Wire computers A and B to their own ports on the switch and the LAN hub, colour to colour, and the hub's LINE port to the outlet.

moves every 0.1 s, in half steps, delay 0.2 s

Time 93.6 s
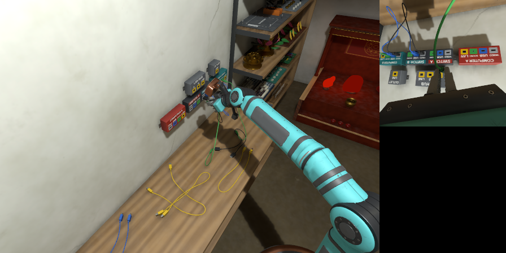C544 R514677474446555563436522426011

R491584594502494493500
R470566592502494496500
R454540576502494496500
R451522557502494499500
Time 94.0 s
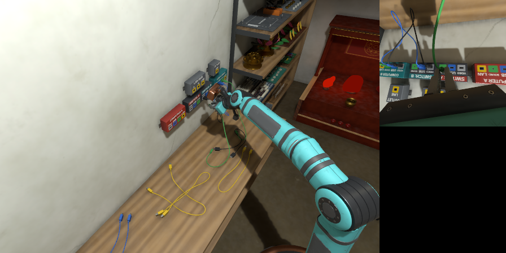C544 R517692490447558562439525424011

R465506533
hold
R494496502
hold
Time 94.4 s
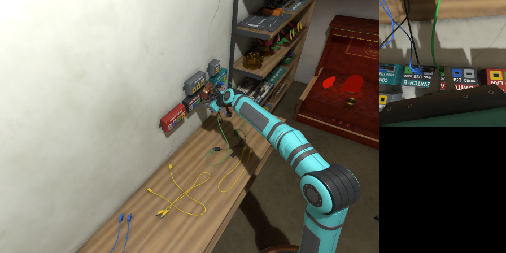C544 R510697499446558561442526423011

hold
hold
hold
hold
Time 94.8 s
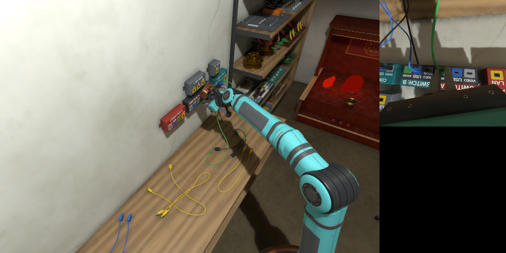C544 R509697499445558561442526423011

R499496496
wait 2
R493496500
R486498505499498498500
R484498509
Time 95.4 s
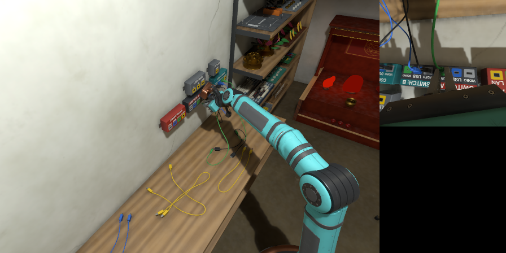C544 R509697499445558561442526423011

R484498509
R484496509
R484498509
R483500510
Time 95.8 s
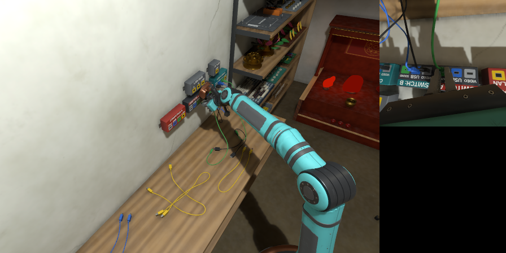C544 R507697501445559560443526422011

R483500510501500502500
R482500509
R483502510
R483502510
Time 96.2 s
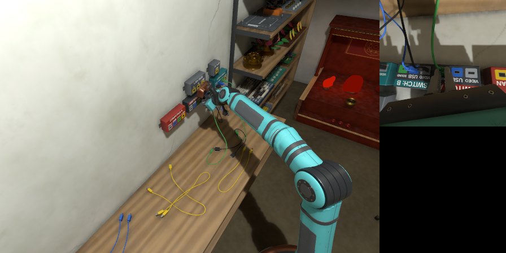C544 R505697503445558560443526422011

R481502512
hold
R488502507
R496500501
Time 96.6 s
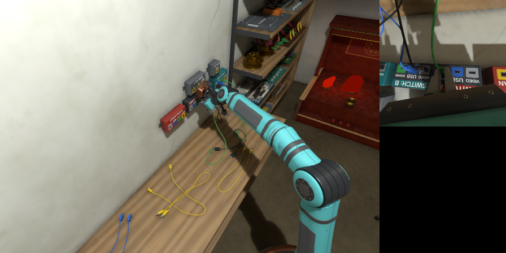C544 R503697503445559560443526422011

R501498494
R502496493
hold
R501496494500500500500
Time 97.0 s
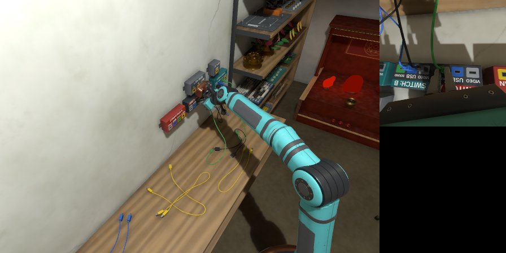C544 R503697504445558560442526423010

hold
hold
hold
R501496494500498500513
hold
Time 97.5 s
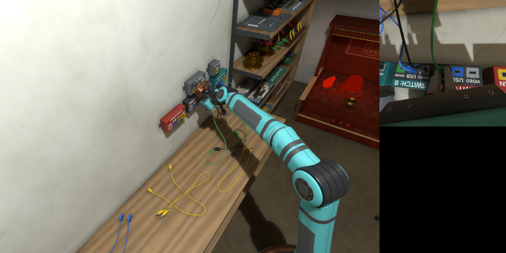C544 R503697504446558560442526423010

hold
hold
R502494493
R508488487
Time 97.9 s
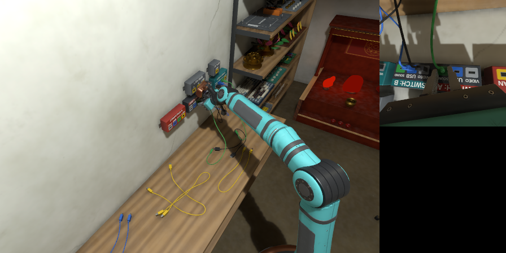C544 R503697503445558560443526422023

R518480474500498497500
R531474455501494494500
R534476435499484488500
R530484419497472482500
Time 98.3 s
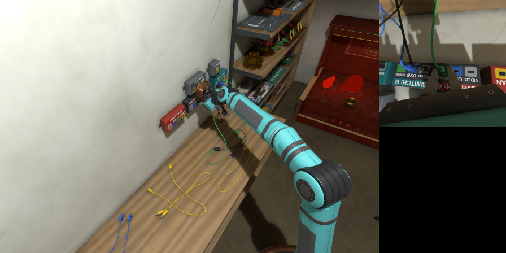C544 R504696502445559560443526422023

R517498415495464479500
R505510417494458478500
R494518421493456479500
R487524427494456481500
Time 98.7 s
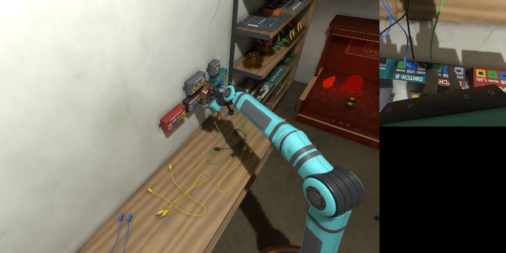C544 R509694489443564551458530414023

R483524438492462484500
R485522450494468487500
R488516464494476491500
hold
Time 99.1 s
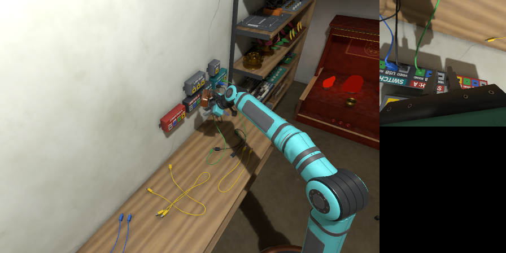C544 R508697479440571537479530407023

hold
hold
hold
R500498484503506508503
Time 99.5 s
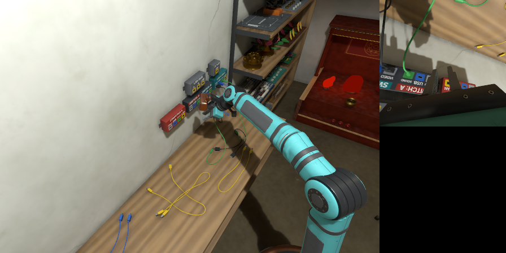C544 R506699475440574529490529405023

R499500474503514514500
R498502466505522524500
R498506470506530529500
R500510476506534531500
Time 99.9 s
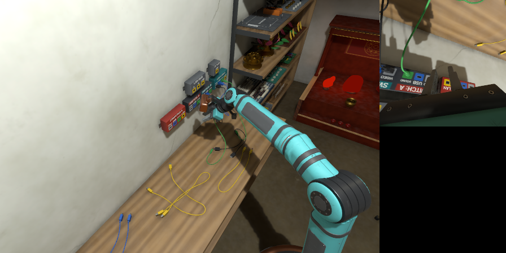C544 R506700473437570533483529406026

R502514481506538532500
R504516484504538532500
R503518486503540531500
R504520489503542530500
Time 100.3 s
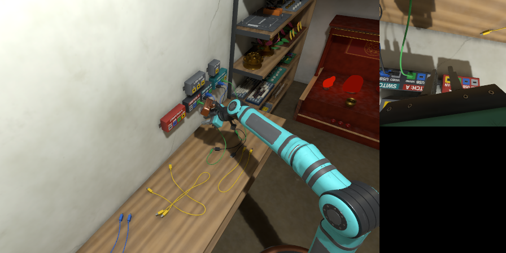C544 R506702469433558548460526412026

R504520491502542529500
R506522494501542528500
R506526495500544527500
R509528495499544524500
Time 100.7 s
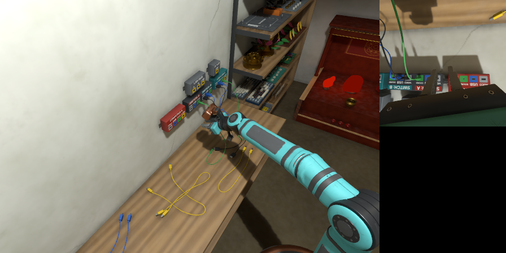C544 R506706468438546563437518424026

R509528495498546521500
R511530497497546521500
R508530499496546520500
R510534500496548519500
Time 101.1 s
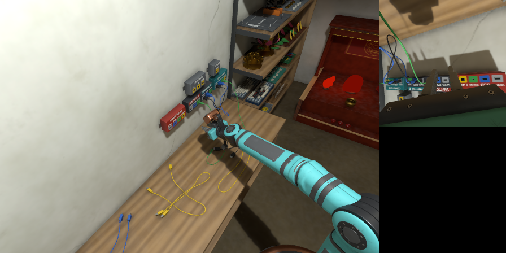C544 R508710468449540577419508442026

R511534497495548516500
R513538498493548514500
R512538497492548514500
R511538498491548512500
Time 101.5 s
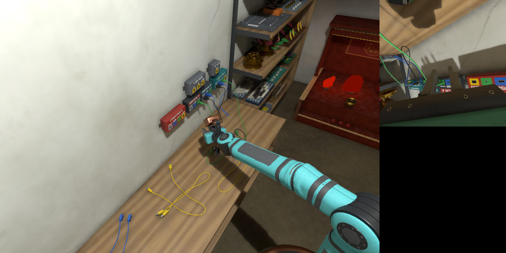C544 R509715468465537586407499462026

R511538497491550510500
R513538497490550508500
R513538496489550506500
R514538495488550505500
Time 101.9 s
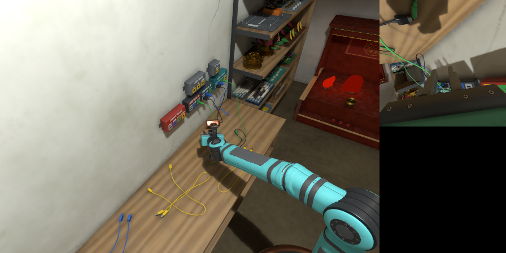C544 R511723468489541591401490492026

R512540494488548504500
R512540495486548503500
R511540494486548502500
R513542493484550501500
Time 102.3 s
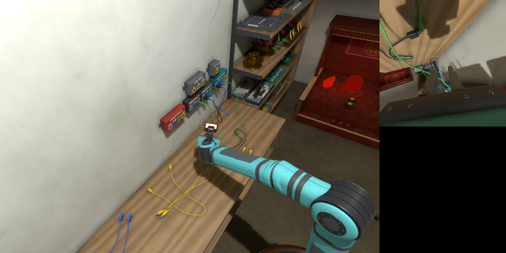C544 R513728468509546588402488516026

R512542492484550500500
R512542492484548497500
R511542491483548496500
R510542493484544495500
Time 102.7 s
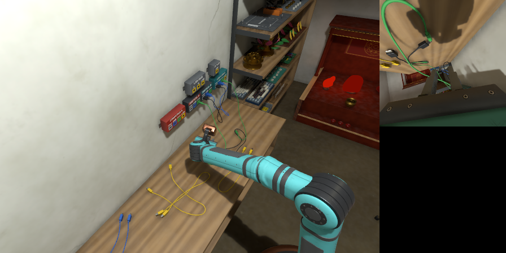C544 R515735467531553579410489543026

R509540492484540496500
R507538493487530495500
R505536493489520496500
R505524496
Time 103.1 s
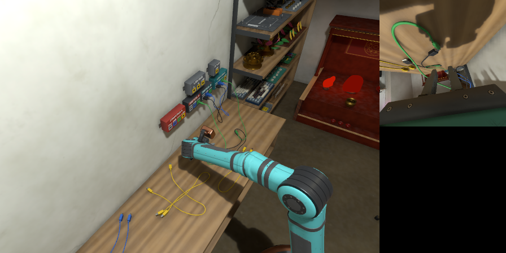C544 R516743466550559564423496564026

hold
R501502499
hold
hold
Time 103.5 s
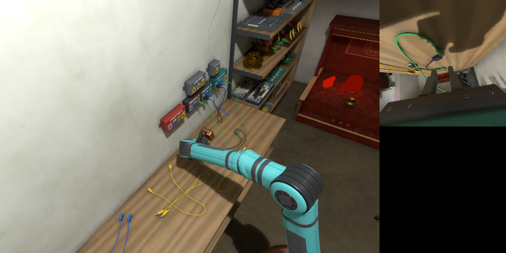C544 R517747466555560558427500569026

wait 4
R501504501500490500500
R503510503500478500500
R503516503500468500500
R503516503500464500500
R500518503500464500500
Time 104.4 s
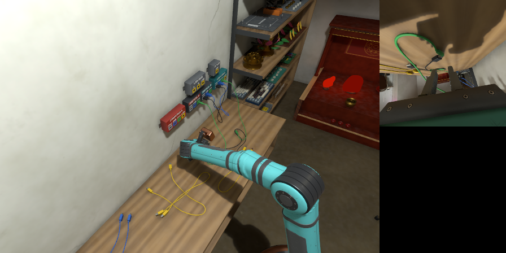C544 R516748466552560560424500566026

R500518503500466500500
R501526502498474501500
R500532500
R500536500
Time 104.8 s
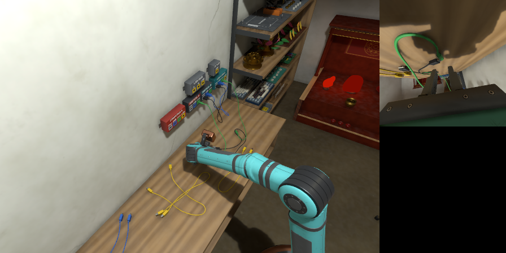C544 R517751467538560570412500548026

R501534497500498500500
R501528497
R501520497
hold
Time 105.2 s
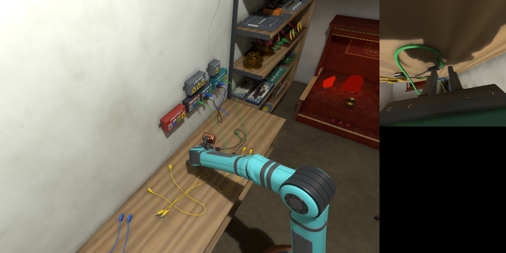C544 R517757467535561571410500544026

hold
hold
R502498499500500500473
hold
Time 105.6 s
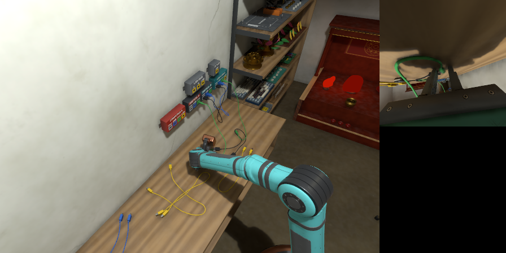C544 R517759467535561571410500544027

hold
hold
hold
hold
R501476497506494504500
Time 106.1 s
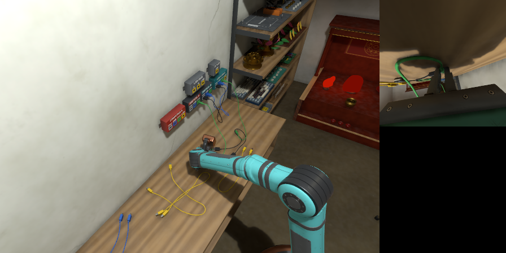C544 R517759467535561571410500544011

R500452496511488508500
R500430491517478512500
R500420487521468512500
R501418482523462514500
R501418478522458513500
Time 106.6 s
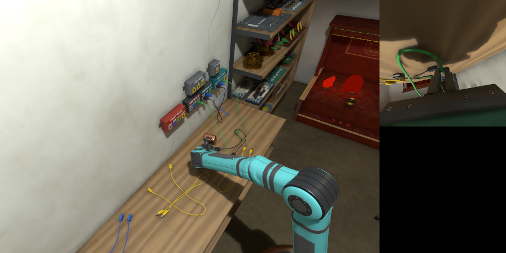C544 R517754467529559576408496539011

R497420476521456513500
R494422475517456512500
R492422475516454511500
R491422475515454510500
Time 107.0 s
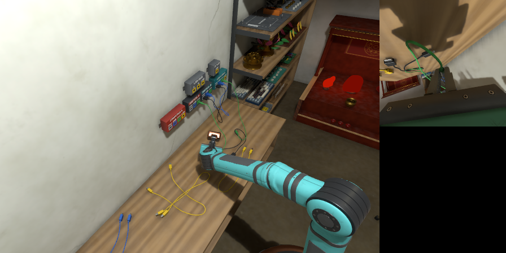C544 R516740464504549587402485514011

R487422475514452507500
R483424474512452504500
R476424476510452503500
R473424477506452499500
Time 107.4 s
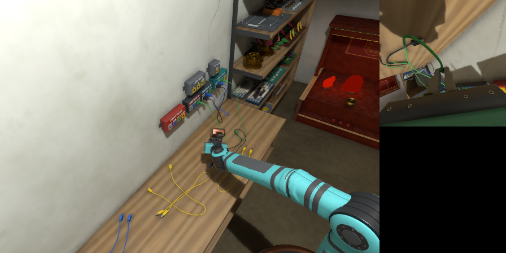C544 R515727460479541589403479487011

R468426480503452495500
R463428484502452492500
R458430488501452487500
R452432493499454484500
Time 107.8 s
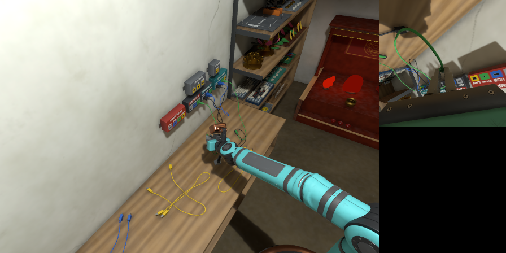C544 R510716457457538582410481461011

R449438497495456479500
R444442502493458477500
R437448512493460473500
R432452517491462472500
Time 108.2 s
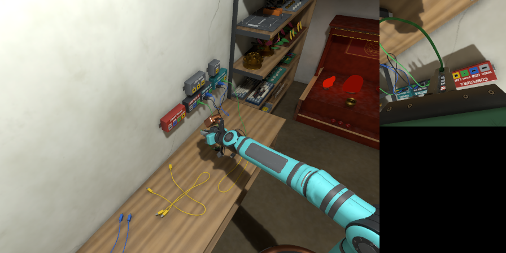C544 R502706456441544568421489440011

R429462525493466472500
R429470531493470473500
R436478531497478481500
R448486528
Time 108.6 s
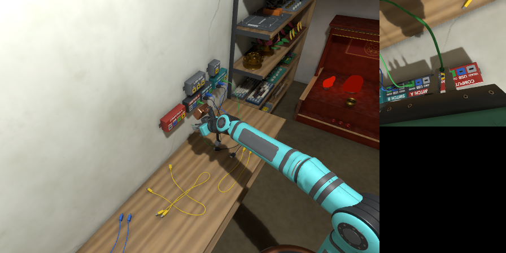C544 R493700458437555555433496426011

R466490519
hold
hold
hold
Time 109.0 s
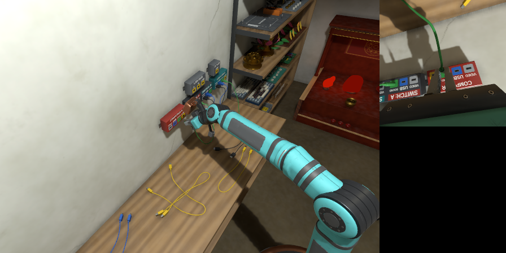C544 R483697464437561548440500420011

hold
hold
hold
hold
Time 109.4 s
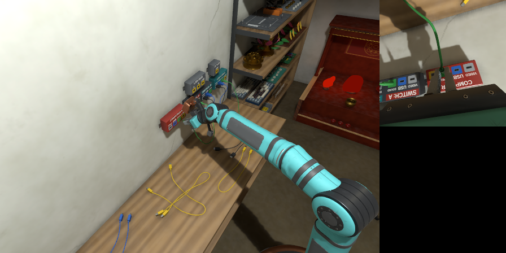C544 R483697464437561548440500420011

hold
R496498501
R491498504500498500500
R486498508
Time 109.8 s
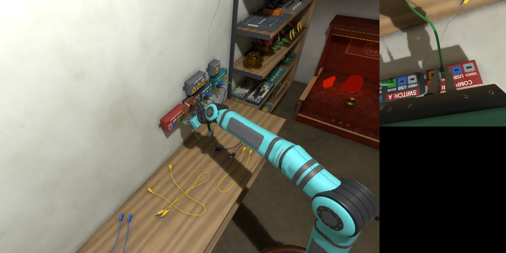C544 R483697464437561548440500420011

R486498508
R484496509
R484498509
R483498510
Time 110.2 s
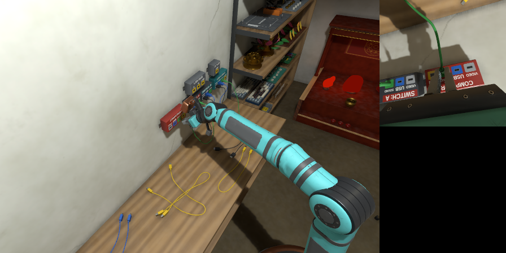C544 R480697466436561547440500420011

R483500510
R484502512
R484502512
R484502512501502502500
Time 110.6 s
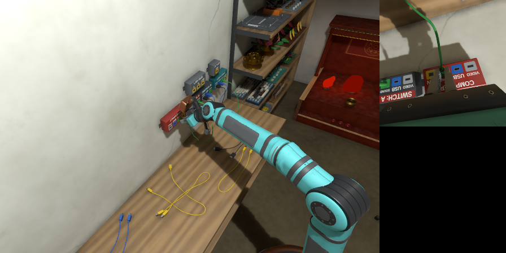C544 R478697467436561547441500420011

R484504512
R487504509
hold
R497500502502500499500
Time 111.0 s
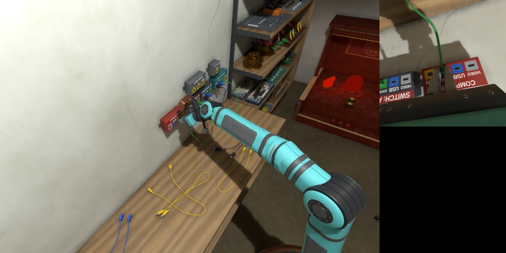C544 R477697468436561547440499420011

R502498496
hold
R502498496
R502498496
hold
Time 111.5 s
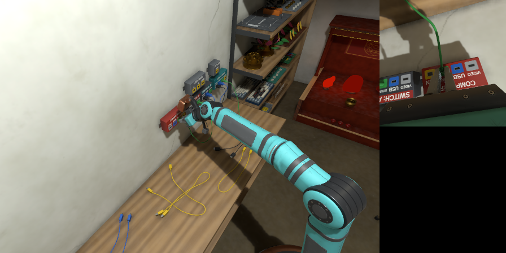C544 R477697468437561547440500420011

hold
R502498496500500500513
hold
hold
hold
